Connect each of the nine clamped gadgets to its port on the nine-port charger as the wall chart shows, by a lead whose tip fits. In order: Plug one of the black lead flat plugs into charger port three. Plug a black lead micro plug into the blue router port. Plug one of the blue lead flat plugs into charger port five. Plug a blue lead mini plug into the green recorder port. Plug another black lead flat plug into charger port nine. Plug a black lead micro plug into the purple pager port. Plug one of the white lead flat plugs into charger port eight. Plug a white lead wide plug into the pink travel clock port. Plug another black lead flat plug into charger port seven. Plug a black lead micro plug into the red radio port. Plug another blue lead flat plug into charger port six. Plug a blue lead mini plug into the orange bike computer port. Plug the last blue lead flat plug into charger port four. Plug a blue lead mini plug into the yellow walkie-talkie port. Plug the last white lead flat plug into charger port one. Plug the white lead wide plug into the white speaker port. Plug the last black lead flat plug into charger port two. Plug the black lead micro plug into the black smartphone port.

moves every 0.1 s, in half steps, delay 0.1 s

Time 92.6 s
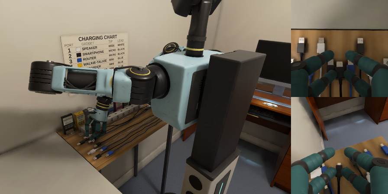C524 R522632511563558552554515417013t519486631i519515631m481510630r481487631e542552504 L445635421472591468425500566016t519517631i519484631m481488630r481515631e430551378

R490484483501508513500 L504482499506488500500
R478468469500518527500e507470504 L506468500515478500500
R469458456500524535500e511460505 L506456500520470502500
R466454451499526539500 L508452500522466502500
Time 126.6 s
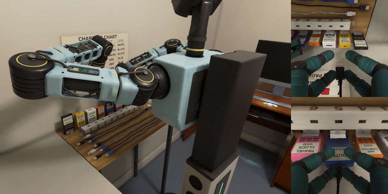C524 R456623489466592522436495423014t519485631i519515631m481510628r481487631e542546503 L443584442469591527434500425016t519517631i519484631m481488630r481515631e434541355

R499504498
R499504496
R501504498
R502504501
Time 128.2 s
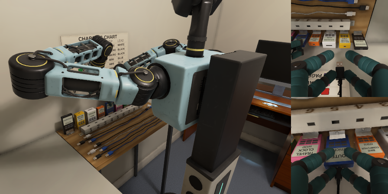C524 R455624489468592525431495428014t519485631i519515631m481510628r481487631e540547501 L443584442469591527434500425016t519517631i519484631m481488630r481515631e434541355

hold
hold
R500504500498498499500
hold
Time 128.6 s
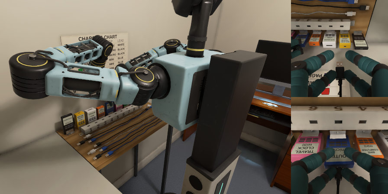C524 R456624489466591523436495423014t519485631i519515631m481510628r481487630e541547503 L443584442469591527434500425016t519517631i519484631m481488630r481515631e434541355

hold
hold
hold
R500504500
R498502501
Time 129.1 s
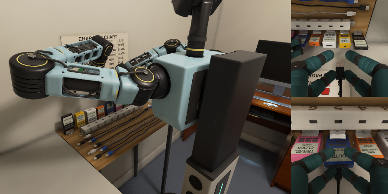C524 R456624489466591522437495423014t519485631i519515631m481510628r481487630e541547503 L443584442469591527434500425016t519517631i519484631m481488630r481515631e434541355

hold
R498502501
hold
hold
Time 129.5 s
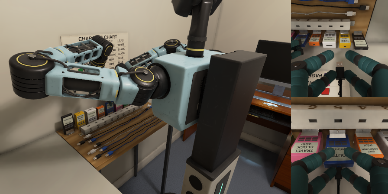C524 R455624489466592522437495423014t519485631i519515631m481510628r481487630e541547502 L443584442469591527434500425016t519517631i519484631m481488630r481515631e434541355

hold
R500502500
hold
hold
Rm500508499r500495500
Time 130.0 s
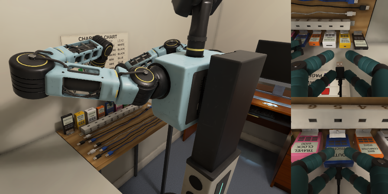C524 R455624489466592522436495423014t519485631i519515631m481510628r481487630e541547502 L443584442469591527434500425016t519517631i519484631m481488630r481515631e434541355

Rm500507498r500492500
Rr500491499
Rm500505500r500491500
Rm500501501
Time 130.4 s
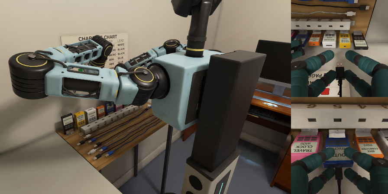C524 R455624489466592522437495423014t519485631i519515631m481516627r481484630e541547502 L443584442470591527434500425016t519517631i519484631m481488630r481515631e434541355

Rm500499501r500496502
Rr500503502
Rr500507502
R502500501
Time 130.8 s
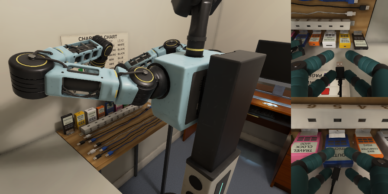C524 R455624489466592522437495423014t519485631i519515631m481517628r481480630e541547502 L443584442469591527434500425016t519517631i519484631m481488630r481515631e434541355

Rr500507501
Rr500509500
R501502498r500508499
Rr500505498
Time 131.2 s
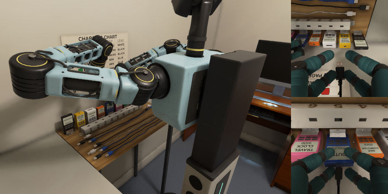C524 R455623490466592522437495423014t519485631i519515631m481516628r481486632e541547502 L443584442469591527434500425016t519517631i519484631m481488630r481515631e434541355

Rr500499498
Rr500493499
Rm500499501r500493498
Rr500493499
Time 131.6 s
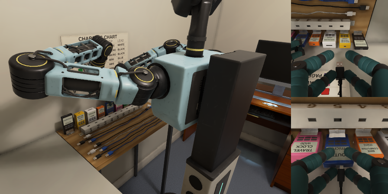C524 R455624489466592522437495423014t519485631i519515631m481516628r481488630e541547502 L443584442470591527434500425016t519517631i519484631m481488630r481515631e434541355

Rr500492499
Rm500500501r500498501
Rm500500502r500502502
Rr500504502
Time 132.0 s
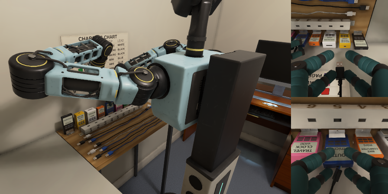C524 R455624489466592522437495423014t519485631i519515631m481516629r481480629e541547502 L443584442469591527434500425016t519517631i519484631m481488630r481515631e434541355

Rr500507502
Rr500507501
Rr500507501
Rr500506501
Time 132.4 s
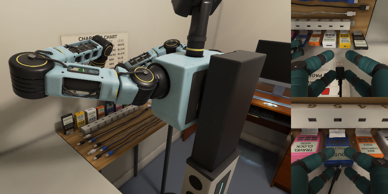C524 R455624489466592522437495423014t519485631i519515631m481516630r481486631e541547502 L443584442469591527434500425016t519517631i519484631m481488630r481515631e434541355

Rr500503500
Rr500498500
Rr500494499
Rm500492501r500493499
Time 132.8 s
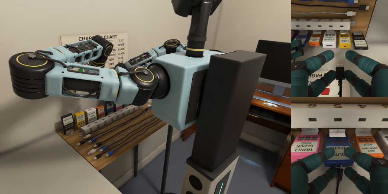C524 R455624489466592522437495423014t519485631i519515631m481516630r481489632e541547502 L443584442469591527434500425016t519517631i519484631m481488630r481515631e434541355

Rr500493499
Rr500492499
Rm500497500r500492500
Rm500497499r500495501
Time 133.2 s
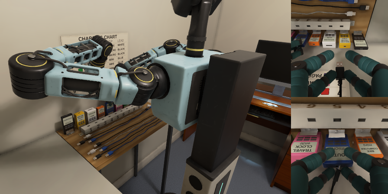C524 R455624489466592522437495423014t519485631i519515631m481509631r481483630e541547502 L443584442470591527434500425016t519517631i519484631m481488630r481515631e434541355

Rm500497499r500502501
Rm500497499r500507502
Rm500499500
Rm500501500r500507501
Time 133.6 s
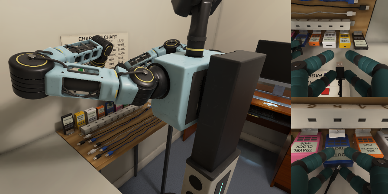C524 R455624489466592522437495423014t519485631i519515631m481507631r481481631e541547502 L443584442469591527434500425016t519517631i519484631m481488630r481515631e434541355

Rm500502500r500508501
Rm500502500r500508499
hold
Rr500504497
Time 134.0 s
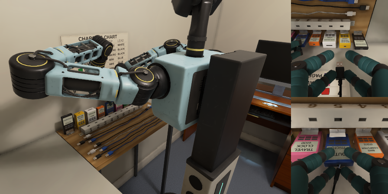C524 R455623489466591522436495423014t519485631i519515631m481510631r481487632e541547502 L443584442469591527434500425016t519517631i519484631m481488630r481515631e434541355

Rm500497499r500499498
Rm500494498r500494498
Rm500492498r500493498
R504492499m500491498r500491499 L508476502495500503500
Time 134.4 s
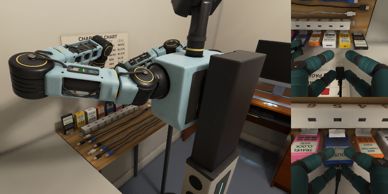C524 R455624489466592522437495423014t519485631i519515631m481510631r481487630e541547502 L443584442470591527434500425016t519517631i519484631m481488630r481515631e434541355

R507478498r500493501 L515446506489500509500
R515464492500502500500m500497500r500497503 L522422511486500513500
R524458482502502499500m500503501r500506502 L526412512483500514500e504436559
R535462473m500505501r500507502 L530410513483500514500
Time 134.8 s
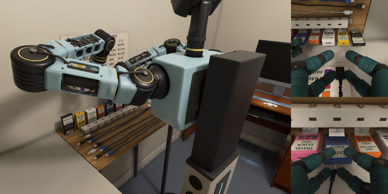C524 R455621489466592522436495423014t519485631i519515631m481502630r481478630e542545503 L444577442466591522434494425016t519517631i519484631m481488630r481515631e434536360

R544470463m500505501r500506500 L532410513483500516500
R550484458502502499500m500506501r500507499e512472503 L535412514483500516500
R552494459m500506500r500507497 L537416517483500516500e533424558
R552508459502502499500m500502500r500503498 L540418520483500514500e548412549
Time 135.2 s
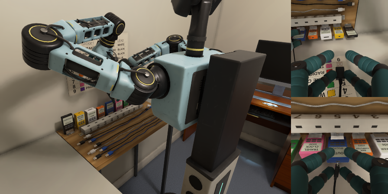C524 R462616483467591523436496423014t519485631i519515631m481508631r481484632e544540504 L449562444458590513435480427016t519517631i519484631m481488630r481515631e436525371

R552518459m500499500r500499500 L543418519485500515500e563406541
R549528460502502499500r500497501 L546420520485500516500e572408540
R544534463m500498500r500497501 L550422521485500516500e581412538
R541538466 L550426523483500514500e580426542
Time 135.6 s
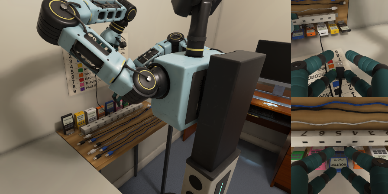C524 R471619475468591525435498424014t519485631i519515631m481509631r481486631e544538504 L456546448449586504438466430016t519517631i519484631m481488630r481515631e449505381

R538544469501500498500 L550432523483500514500e572444546
R533542474501502498500 L548442522486500513500
R525538478502502499500 L543452519490500512500
R520530483 L535462514491502508500
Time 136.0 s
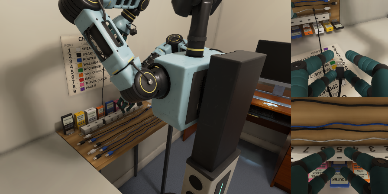C524 R477626471468591526434499425014t519485631i519515631m481509631r481485631e543541503 L464535451443582496440456433016t519517631i519484631m481488630r481515631e459498387

R515524484 L528472510494502507500e538482521
R511516491 L521482506496500505500e532484513
hold
L506496500499500502500
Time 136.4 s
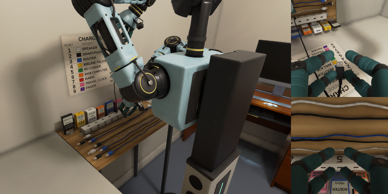C524 R479630468469591527434500425014t519485631i519515631m481509631r481485631e541543502 L469530454440580493442450435016t519517631i519484631m481488630r481515631e466495391

hold
hold
hold
hold
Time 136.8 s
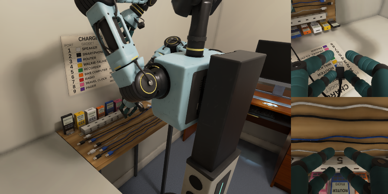C524 R479631468469591527434500425014t519485631i519515631m481509631r481485631e541543502 L469529454439579492442450436016t519517631i519484631m481488630r481515631e467494391

hold
hold
hold
hold
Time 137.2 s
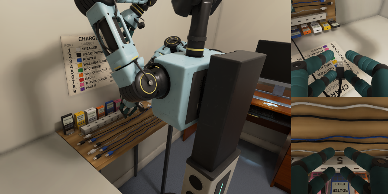C524 R479631468469591527434500425014t519485631i519515631m481509631r481485631e541543502 L469529454439579493442450436016t519517631i519484631m481488630r481515631e467494391

hold
hold
hold
hold
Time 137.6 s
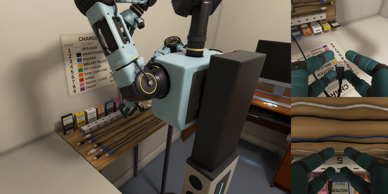C524 R479631468469591527434500425014t519485631i519515631m481509631r481485631e541543502 L469529454439579493442450436016t519517631i519484631m481488630r481515631e467494391

hold
hold
hold
hold
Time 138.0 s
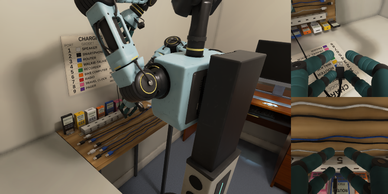C524 R479631468469591527434500425014t519485631i519515631m481509631r481485631e541543502 L469529454439579493442450436016t519517631i519484631m481488630r481515631e466494391

hold
hold
hold
hold
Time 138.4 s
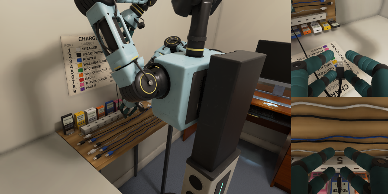C524 R479631468469591527434500425014t519485631i519515631m481509631r481485631e541543502 L469529454439579493442450436016t519517631i519484631m481488630r481515631e467494391

hold
hold
hold
hold
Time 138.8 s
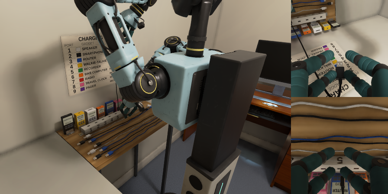C524 R479631468469591527434500425014t519485631i519515631m481509631r481485631e541543502 L469529454439579493442450436016t519517631i519484631m481488630r481515631e467494391

hold
hold
hold
hold
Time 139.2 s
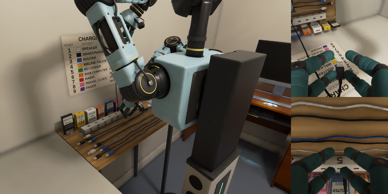C524 R479631468469591527434500425014t519485631i519515631m481509631r481485631e541543502 L469529454439579493442450436016t519517631i519484631m481488630r481515631e467494391

hold
hold
hold
hold
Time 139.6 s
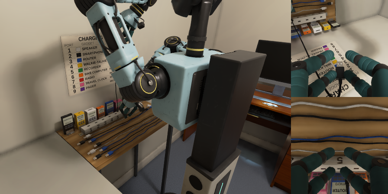C524 R479631468469591527434500425014t519485631i519515631m481509631r481485631e541543502 L469529454439579493442450436016t519517631i519484631m481488630r481515631e467494391

hold
hold
hold
hold
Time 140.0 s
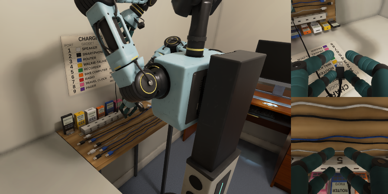C524 R479631468469591527434500425014t519485631i519515631m481509631r481485631e541543502 L469529454439579493442450436016t519517631i519484631m481488630r481515631e467494391

hold
hold
hold
hold
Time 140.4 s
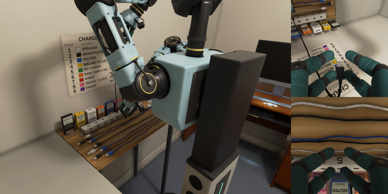C524 R479631468469591527434500425014t519485631i519515631m481509631r481485631e541543502 L469529454439579493442450436016t519517631i519484631m481488630r481515631e467494391

hold
hold
hold
hold
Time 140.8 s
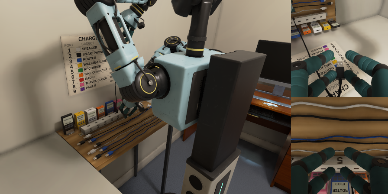C524 R479631468469591527434500425014t519485631i519515631m481509631r481485631e541543502 L469529454439579493442450436016t519517631i519484631m481488630r481515631e467494391

hold
hold
hold
hold
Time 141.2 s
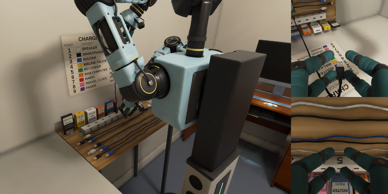C524 R479631468469591527434500425014t519485631i519515631m481509631r481485631e541543502 L469529454439579493442450436016t519517631i519484631m481488630r481515631e467494391

hold
hold
hold
hold
hold
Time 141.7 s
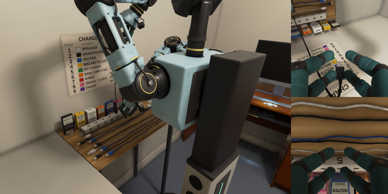C524 R479631468469591527434500425014t519485631i519515631m481509631r481485631e541543502 L469529454439579493442450436016t519517631i519484631m481488630r481515631e467494391

hold
hold
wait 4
R505498504500484500500t500495500i500505500m500511500r500495500
R508496509500470500500t500492500i500508500m500515500r500492500
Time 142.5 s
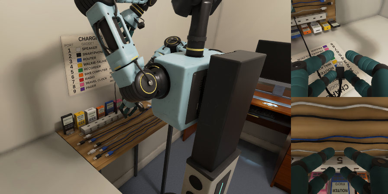C524 R479631468469591527434500425014t519485631i519515631m481509631r481485631e541543502 L469529454439579493442450436016t519517631i519484631m481488630r481515631e467494391

R511494513500458500500m500513500
R508492515500454500500
R506494514500454500500
R502494513500454500500e532482520
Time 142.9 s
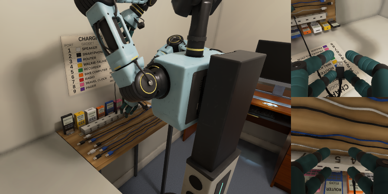C524 R480630470464591520451500413028t519478631i519522631m481522631r481478631e546541506 L469529454439579493442450436016t519517631i519484631m481488630r481515631e466494391

R501494513500454500500
R496494513500454500500
R494494513500454500500
R494494513500456500500
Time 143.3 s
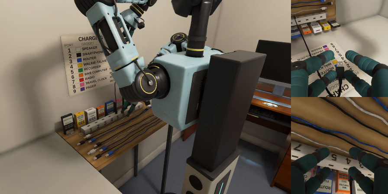C524 R480629472460591509478500403029t519477631i519523631m481523631r481477631e552539509 L469529454439579493442450436016t519517631i519484631m481488630r481515631e466494391

R493496510500454500500
R493496510502454501500
R491496510502454501500
R491496510500454500500
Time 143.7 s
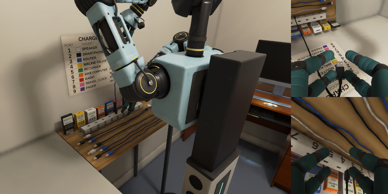C524 R479629474459591498505500400029t519477631i519523631m481523631r481477631e555537511 L469529454439579493442450436016t519517631i519484631m481488630r481515631e466494391

R489496509500454500500e508506507
R490498507500454500500e505512506
R490498507500454500500
R488498507500454500500
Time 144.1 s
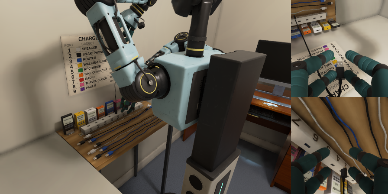C524 R477628476461591487533500405029t519477631i519523631m481523631r481477631e557538512 L469529454439579493442450436016t519517631i519484631m481488630r481515631e466494391

R488496507500454500500
R488498507499454502500
R488498507499454502500
R486498506499454502500
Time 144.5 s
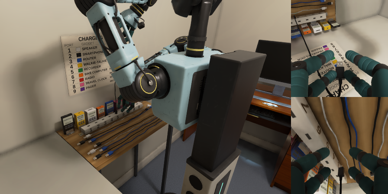C524 R475628477467591477557500418029t519477631i519523631m481523631r481477631e558544514 L469529454439579493442450436016t519517631i519484631m481488630r481515631e467494391

R484498506502454501500e481530493
R486498504502456501500
R489498501502470501500
R496498499500484500500
